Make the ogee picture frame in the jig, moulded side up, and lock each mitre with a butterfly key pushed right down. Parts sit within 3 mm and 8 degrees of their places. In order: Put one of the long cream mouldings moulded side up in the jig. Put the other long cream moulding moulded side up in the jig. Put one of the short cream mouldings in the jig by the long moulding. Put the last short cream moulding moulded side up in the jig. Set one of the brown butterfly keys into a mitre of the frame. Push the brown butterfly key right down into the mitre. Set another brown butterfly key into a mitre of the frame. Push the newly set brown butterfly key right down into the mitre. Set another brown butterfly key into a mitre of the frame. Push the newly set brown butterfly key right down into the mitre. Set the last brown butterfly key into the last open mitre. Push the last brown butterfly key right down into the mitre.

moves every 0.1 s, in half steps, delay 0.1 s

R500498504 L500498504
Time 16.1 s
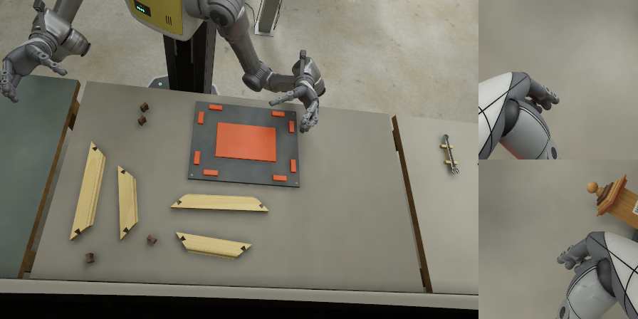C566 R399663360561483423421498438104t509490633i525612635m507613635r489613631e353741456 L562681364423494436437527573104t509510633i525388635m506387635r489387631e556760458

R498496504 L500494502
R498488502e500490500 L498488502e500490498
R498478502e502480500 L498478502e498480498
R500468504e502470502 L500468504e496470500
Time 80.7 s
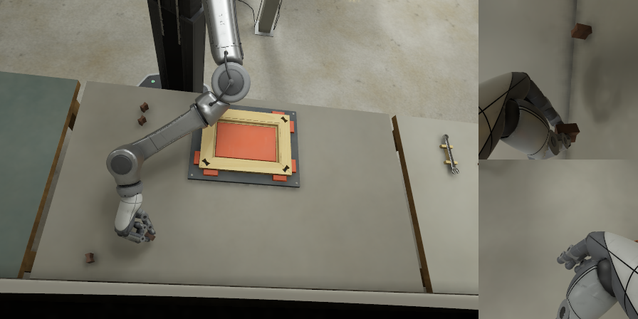C566 R374604367555483418417498445104t509490633i525612635m507613635r489613631e335681467 L467724280558574466550500587000t517460634i519441635m507451568r488453560e518664373

L575484543500474500500t502476490
L591494552498468500500t502476490e550500523
L595498556498466500500t502476490e552500525
L595498556500466498500t502476490e548500525
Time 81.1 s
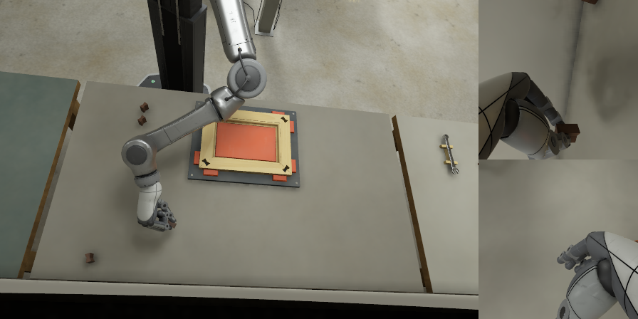C566 R374604367555483418417498445104t509490633i525612635m507613635r489613631e335681467 L484721289563574477533501594000t517459634i519441635m507451568r488453560e528664376

L595500556500466498500t502476490e546500527
L595498554500466498500t502476490
L597498554498464498500t502476490
L597498554498464498500t502476490
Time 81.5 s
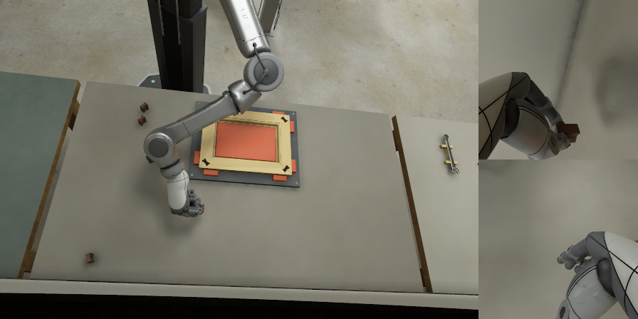C566 R374604367555483418417498445104t509490633i525612635m507613635r489613631e335681467 L504721301567574492510502600000t517459634i519441635m507451568r488453560e540663383

L597498556500466498500t502476490
L597498556500466498500t502476490e544490529
L597498556500464498500t502476490e542488529
L597498554500464498500t503476490e539488531
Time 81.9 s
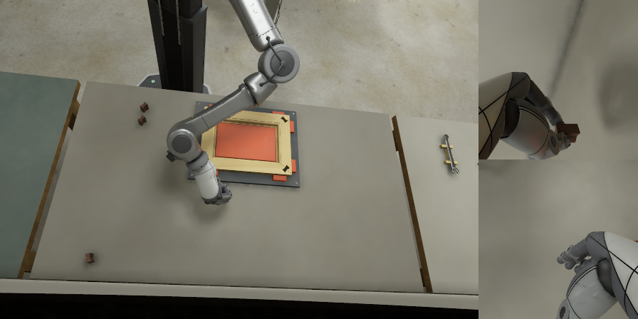C566 R374604367555483418417498445104t509490633i525612635m507613635r489613631e335681467 L524721313567574508485503599000t517459634i519441635m507451568r488453560e550662390

L599498554500466498500t503476490e539488533
L599498556500466498500t503476490e539486533
L597498556498466498500t503476490
L593498554498468498500t503476490
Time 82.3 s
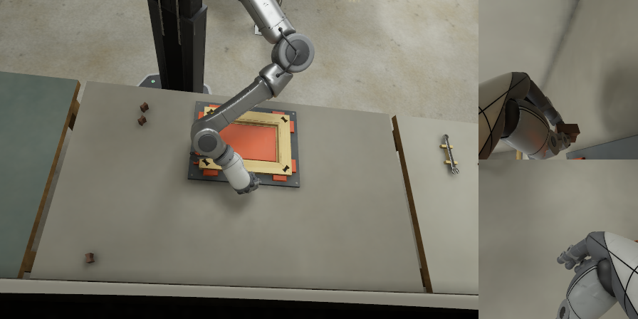C566 R374604367555483418417498445104t509490633i525612635m507613635r489613631e335681467 L545721324563574524461503592000t517459634i519441635m507451568r488453560e560658398

L589498549500470498500t503476490
L581496545500472498500t503476490
L571498541500474498500t503476490
L561500535500478498500t503476490e516488516
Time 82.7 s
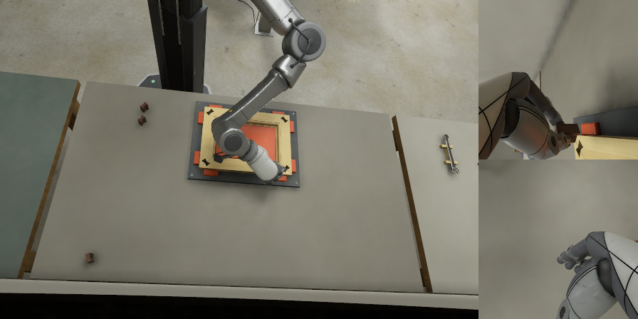C566 R374604367555483418417498445104t509490633i525612635m507613635r489613631e335681467 L563722334557574536443504582000t517459634i519441635m507451568r488453560e567655405

L552504529500482498500t503476490e512490512
L538510523500486498500t503476490
L522518516500492498500t503476490
L510520510
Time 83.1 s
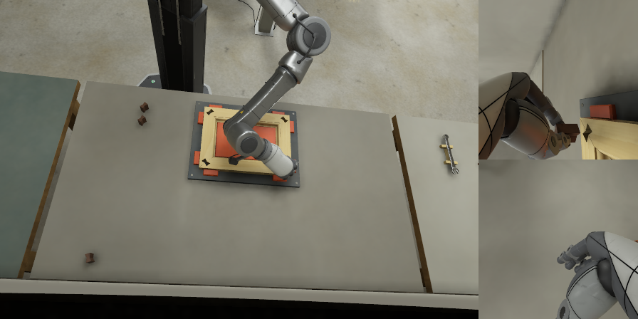C566 R374604367555483418417498445104t509490633i525612635m507613635r489613631e335681467 L573724340553573543433505574000t517459634i519441635m507451568r488453560e570653409

L502516506
L500508502
hold
hold
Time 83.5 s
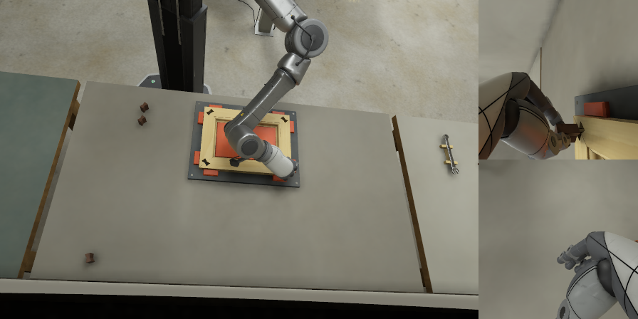C566 R374604367555483418417498445104t509490633i525612635m507613635r489613631e335681467 L574727340553573543433505574000t517459634i519441635m507451568r488453560e570655410

hold
L498502504494494494500
L496506504488488488500
L500510504
L504508502496498496500
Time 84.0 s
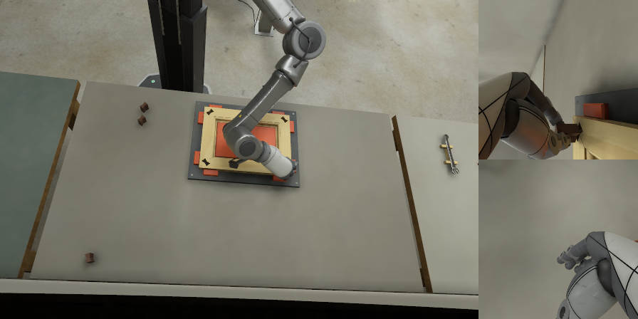C566 R374604367555483418417498445104t509490633i525612635m507613635r489613631e335681467 L573728341554572543430510571000t517459634i519441635m507451568r488453560e568658409

L504508504
L500508504
L498506502
L498504502
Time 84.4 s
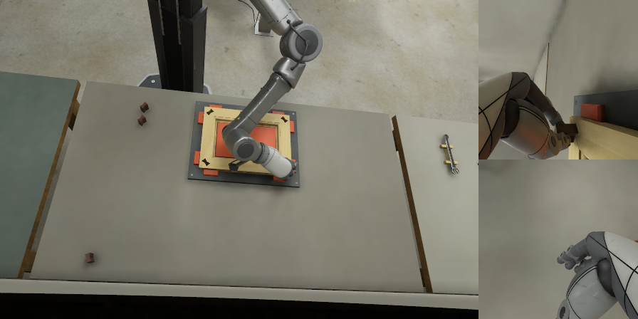C566 R374604367555483418417498445104t509490633i525612635m507613635r489613631e335681467 L574730341555572542430513570000t517459634i519441635m507451568r488453560e567660409

hold
hold
L500504504498500502500
L502508504496502504500t503482493i502518492
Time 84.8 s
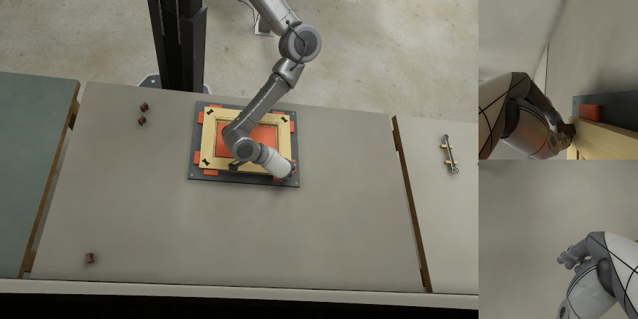C566 R374604367555483418417498445104t509490633i525612635m507613635r489613631e335681467 L574730340555572542430513570000t517459634i519441635m507451568r488453560e567660409

Lt501494498i500506498
L502504504t500501500i501500500
L500502504500500502500i501499500
Li501499500
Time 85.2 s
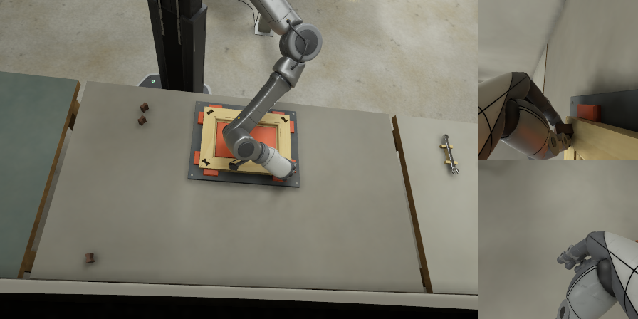C566 R374604367555483418417498445104t509490633i525612635m507613635r489613631e335681467 L574731341554574540430513570000t517461634i518440635m507451568r488453560e567660410

Lt500501500
Lt500504500i500498500
Lt499505500i500497499
Lt499506500
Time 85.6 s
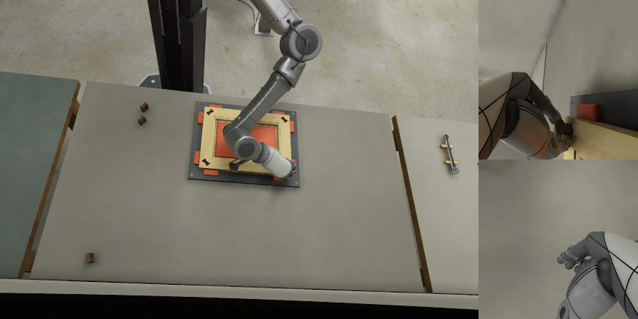C566 R374604367555483418417498445104t509490633i525612635m507613635r489613631e335681467 L574731341554574540430513570001t517461633i519438636m507451568r488453560e567660410

Li500498500
L500498504t499506501
L498484502504500506500
L498470500510500510500i500501500
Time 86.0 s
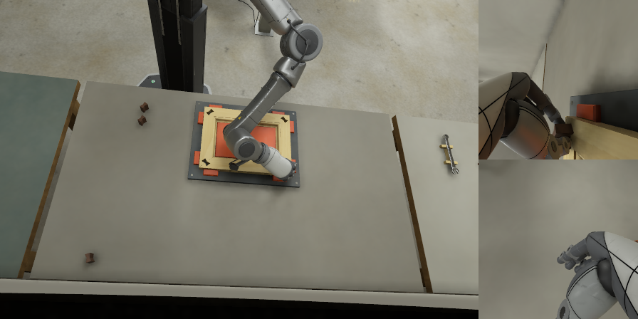C566 R374604367555483418417498445104t509490633i525612635m507613635r489613631e335681467 L574731341553574541430512570006t516465633i519435635m507451568r488453560e567660410

L500460500512500512500t500500501i499500500m500501504r500501503
L500462502512500510500t500498501i498499500m500502507r501503507
L500476502508500506500m500503506r501503507
Lm500500505r501502507
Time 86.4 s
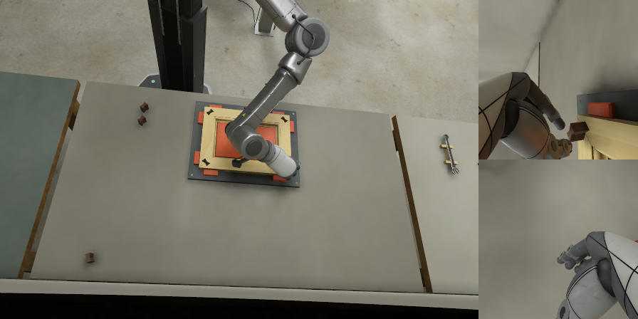C566 R374604367555483418417498445104t509490633i525612635m507613635r489613631e335681467 L574724341548575547430501571007t516466634i517435635m507453572r489455565e570655410

Lm500499504r500501505
Lt501497500i500502500m499499506
Lt501494500i500505500
hold
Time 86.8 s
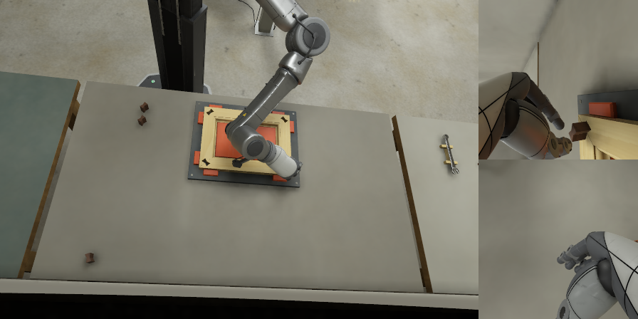C566 R374604367555483418417498445104t509490633i525612635m507613635r489613631e335681467 L574724340547574547430500571004t516464635i517435636m507453579r489457571e570654409

Lt501495500i501505500m500500501
Lt501495500i501505500
L500496502t501495500i501505500
L500498502i500504500
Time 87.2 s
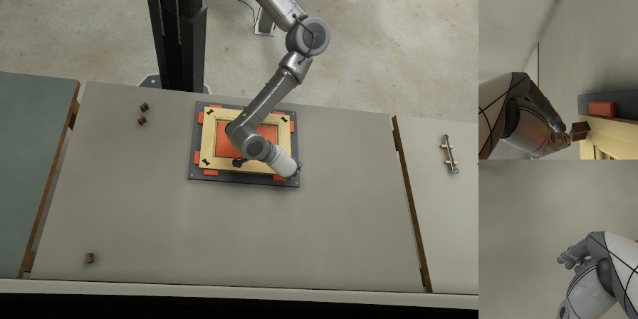C566 R374604367555483418417498445104t509490633i525612635m507613635r489613631e335681467 L574724340547574547430500571000t517458635i518441636m507453580r489457571e570654409

L500506502t501493498i501507498m500500499
L498516504t502483494i503517494m500500497r500500497
L498520504t502481493i503519492m500500496e492508494
L500522502t501491497i501509497r500500497
